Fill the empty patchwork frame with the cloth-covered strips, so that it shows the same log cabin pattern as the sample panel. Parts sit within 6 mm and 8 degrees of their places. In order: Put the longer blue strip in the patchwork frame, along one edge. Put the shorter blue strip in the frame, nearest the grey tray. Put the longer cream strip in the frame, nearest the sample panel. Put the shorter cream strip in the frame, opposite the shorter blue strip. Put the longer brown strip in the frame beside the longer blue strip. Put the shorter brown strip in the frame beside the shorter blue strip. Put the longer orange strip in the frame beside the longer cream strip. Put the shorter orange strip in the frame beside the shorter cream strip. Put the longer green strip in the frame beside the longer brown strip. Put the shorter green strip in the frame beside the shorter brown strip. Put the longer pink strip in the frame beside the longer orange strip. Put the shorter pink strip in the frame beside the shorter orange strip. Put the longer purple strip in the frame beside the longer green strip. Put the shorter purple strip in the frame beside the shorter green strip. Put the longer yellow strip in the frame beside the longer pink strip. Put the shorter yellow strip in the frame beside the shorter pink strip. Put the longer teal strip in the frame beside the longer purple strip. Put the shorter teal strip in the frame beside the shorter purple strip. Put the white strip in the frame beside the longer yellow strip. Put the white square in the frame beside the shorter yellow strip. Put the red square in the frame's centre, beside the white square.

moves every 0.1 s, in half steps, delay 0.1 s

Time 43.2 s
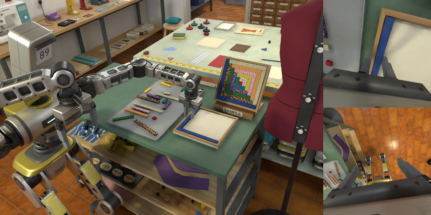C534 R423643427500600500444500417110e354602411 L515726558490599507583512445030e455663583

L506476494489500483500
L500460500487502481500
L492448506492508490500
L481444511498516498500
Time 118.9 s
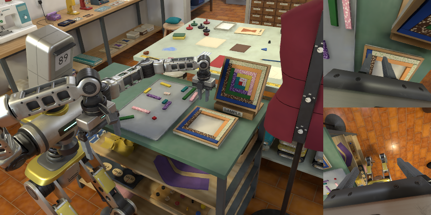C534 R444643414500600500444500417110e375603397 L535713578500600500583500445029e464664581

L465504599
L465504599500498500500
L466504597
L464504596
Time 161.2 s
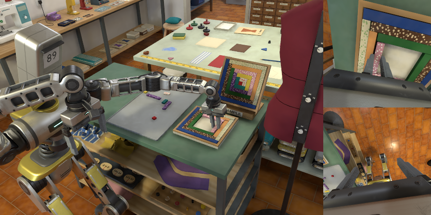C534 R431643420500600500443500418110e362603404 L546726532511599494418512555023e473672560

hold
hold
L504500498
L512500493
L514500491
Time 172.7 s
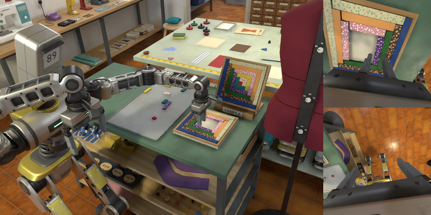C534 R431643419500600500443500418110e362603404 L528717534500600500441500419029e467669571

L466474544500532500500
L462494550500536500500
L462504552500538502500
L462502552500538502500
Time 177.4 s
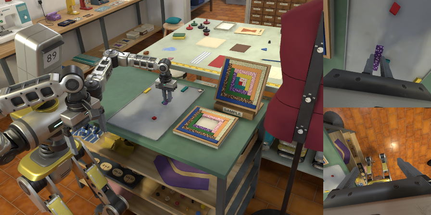C534 R431643420500600500443500418110e362603404 L488719590500600500412501548018e417658605

L565466431500504500500
L574484423500504500500
L576494417500504500500
L576496415500504500500
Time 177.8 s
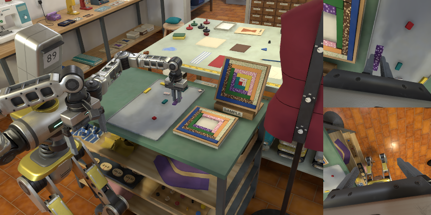C534 R431643420500600500443500418110e362603404 L502713575500600500414499550018e432659600

L576496417500506498500
L576496417
L576496419500504498500
L576496421500504498500
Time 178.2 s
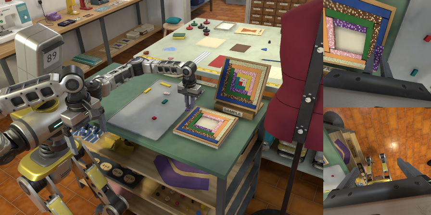C534 R431643420500600500443500418110e362603404 L518712557500600500415500553018e452664589

L563496433500504498500e561506433
L546496450
L525496475500502498500
L508500492
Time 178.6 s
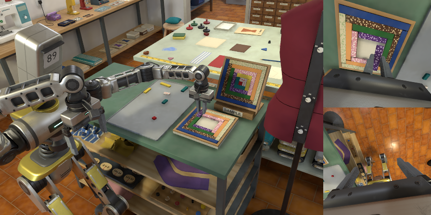C534 R431643419500600500443500418110e362603404 L530711544500600500417500555018e465666575

hold
hold
hold
L491540518507500512500
L483576531513500523500
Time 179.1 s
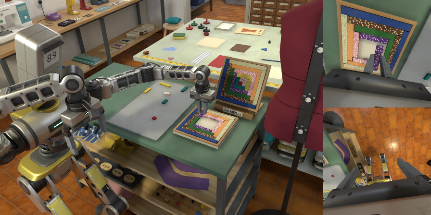C534 R431643420500600500443500418110e362603404 L531712544500600501417500556018e466666573

L487576523511500517500
L496550510
L498526502
L500512500
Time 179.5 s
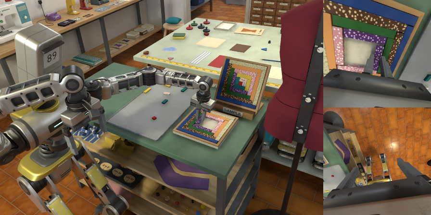C534 R431643420500600500443500418110e362603404 L528726548490599507418488555018e467670571

hold
hold
hold
L500500500500500500511
hold
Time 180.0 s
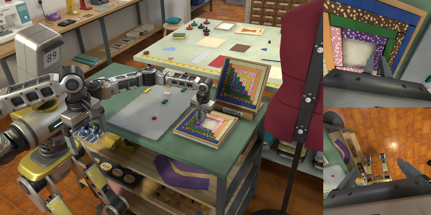C534 R431643420500600500443500418110e362603404 L528726548490599507418488555018e467671571

hold
hold
L496500502
L488500507
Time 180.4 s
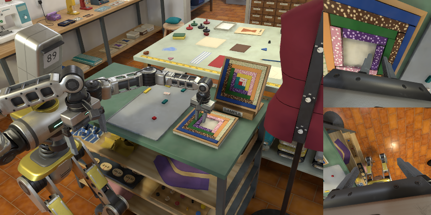C534 R431643420500600500443500418110e362603404 L528726548490599507418488555029e467671571

L488500509
hold
L498500500
hold
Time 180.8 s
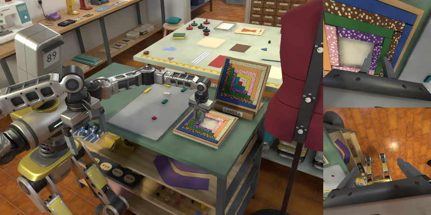C534 R431643420500600500443500418110e362603404 L527726550490599507418488555029e465670573

hold
L502500498
L506496496498500500500
L508482496492500490500
L506468498487500479500
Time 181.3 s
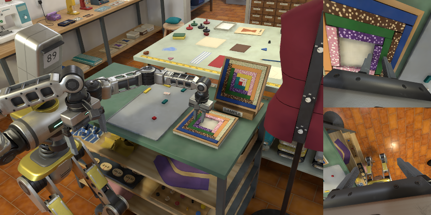C534 R431643420500600500443500418110e362603404 L527726549490599507418488555029e466670573

L498454510489496483500
L491448524494490494500
L482450543500482500500
L475458561500474500500
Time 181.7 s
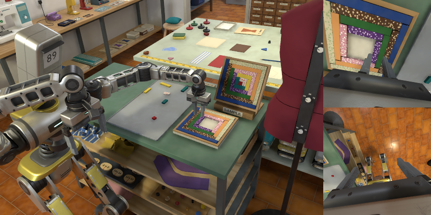C534 R431643420500600500443500418110e362603404 L527717551500600500415500553029e461667580

L466476579500468500500
L462492588500466502500
L462502592500464502500
L462504592500464500500
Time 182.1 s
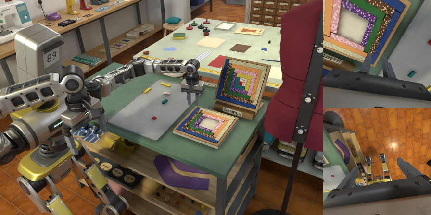C534 R431643420500600500443500418110e362603404 L520712567500600500406500533029e452664589

L460504592500464500500
L460502592500464500500e448492534
L462502592500462500500e453494526
L462502590500462500500
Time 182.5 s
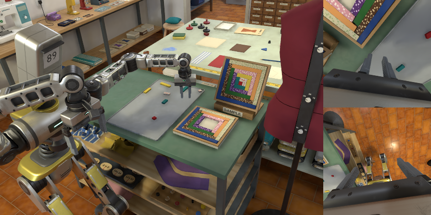C534 R431643420500600500443500418110e362603404 L512712586500600500400500507029e440661597

L460504592500464502500
L460502592500464500500
L460502592500464500500
L462502592502464500500
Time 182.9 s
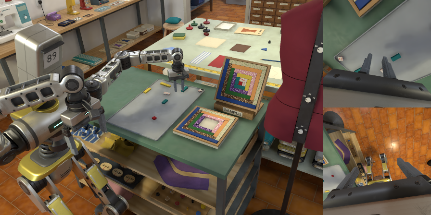C534 R431643420500600500443500418110e362603404 L503713606500600500402500479029e431659601

L462504592502462500500
L462504590500462500500
L460502592500464500500
L462502592500464500500
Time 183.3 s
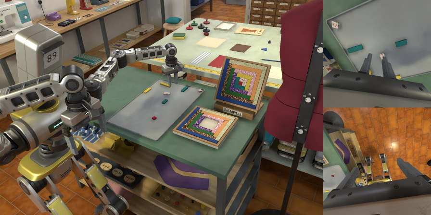C534 R431643420500600500443500418110e362603404 L495714626500600500412500453029e426658602

L462502590500464500500
L464504588500464500500
L469502575502470502500
L477502555502478502500
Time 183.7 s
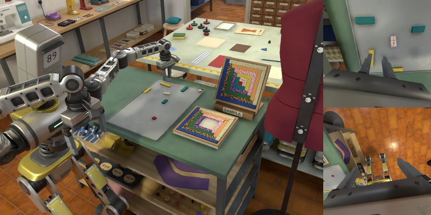C534 R431643420500600500443500418110e362603404 L486714645501600499427500431029e429659602

L489500530502488500500
L495500512
hold
hold
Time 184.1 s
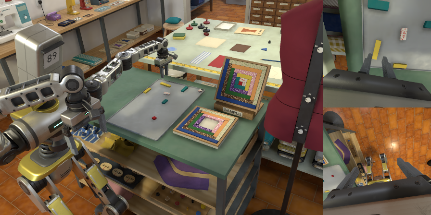C534 R431643420500600500443500418110e362603404 L483714653500600500435500424029e434660600

hold
L502536502
L502570504
L504576502
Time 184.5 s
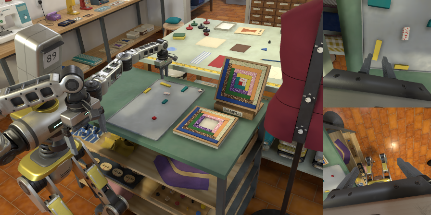C534 R431643419500600500443500418110e362603404 L483719653500600500435500424029e434661600

L502558502
L500532502
L500512500
L500504500
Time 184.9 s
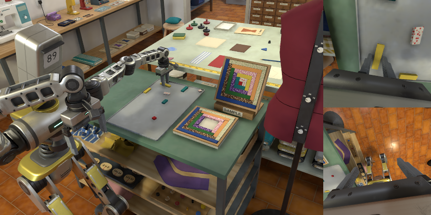C534 R431643420500600500443500418110e362603404 L483730653500600500435500424029e437666599

hold
hold
L500500500500500500471
hold
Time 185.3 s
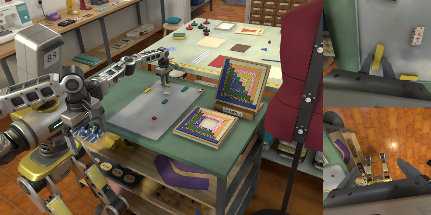C534 R431643420500600500443500418110e362603404 L483730653500600500435500424029e437667598

hold
hold
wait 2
L498482500
L500466498
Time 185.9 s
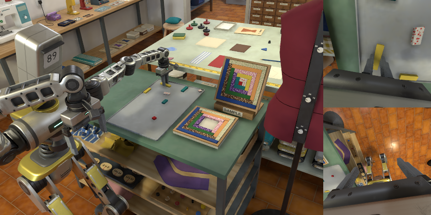C534 R431643420500600500443500418110e362603404 L483730653500600500435500424018e437667598

L505454488
L513448473
L524444455500498500500
L535448436
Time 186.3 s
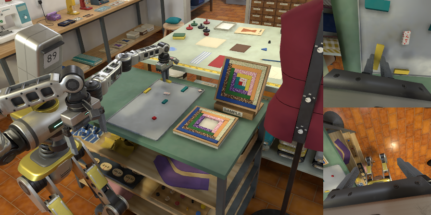C534 R431643420500600500443500418110e362603404 L485719650500600500435500424018e433662600

L544468418498498500500
L548488406498498500500
L549496402500496500500
L549498402
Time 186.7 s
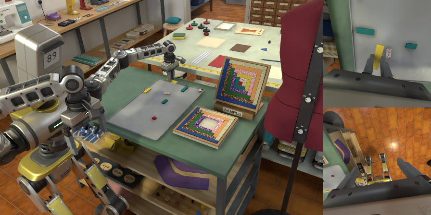C534 R431643420500600500443500418110e362603404 L495714632500600500436500423018e429659602

L550498404498498500500
L550498404498498500500
L551498402498496500500
L551498402
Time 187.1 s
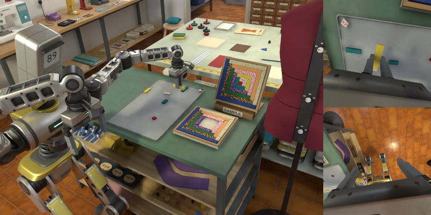C534 R431643420500600500443500418110e362603404 L505713611500600500438501421018e433659600

L550498404500498500500
L550498404500496500500
L551498402
L548498404500498500500
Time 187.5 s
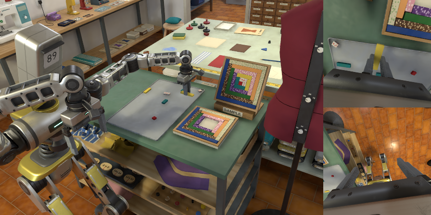C534 R431643420500600500443500418110e362603404 L516712591500600500440500420018e443661595

L550498404500498500500
L550496404500496500500
L550496404
L550498404500498500500e557506439
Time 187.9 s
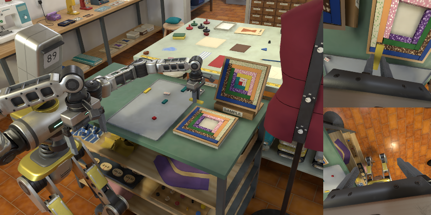C534 R431643420500600500443500418110e362603404 L527712570500600500442500419018e455666586

L550498404500496500500
L548496406
L540500422
L531498441500498498500
